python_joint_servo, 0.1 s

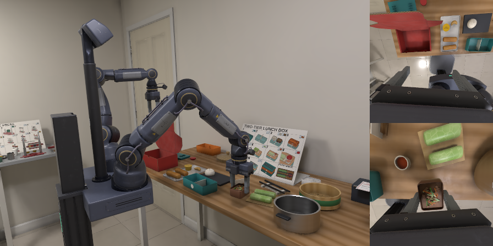R joints 32 36 12 92 -34 50 -16, 468 -399 86, 0 0 -100, 25 -97 0, 58. L joints -40 0 -25 95 -20 91 15, 361 235 387, 0 0 -100, 0 -100 0, 110. Torso joints 590. Base. Camera -254 -1208 559, 49 86 -16, 86 -50 -5
right.servo_j([0.559, 0.626, 0.204, 1.605, -0.587, 0.865, -0.277])
right.gripper.move(0.058)
left.servo_j([-0.693, -0.005, -0.436, 1.658, -0.341, 1.581, 0.270])
left.gripper.move(0.110)
torso.move(0.590)
base.move(0.000, 0.000, 0.000)

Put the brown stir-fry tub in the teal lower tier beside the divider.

right.servo_j([0.528, 0.580, 0.244, 1.654, -0.603, 0.895, -0.360])
right.gripper.move(0.056)
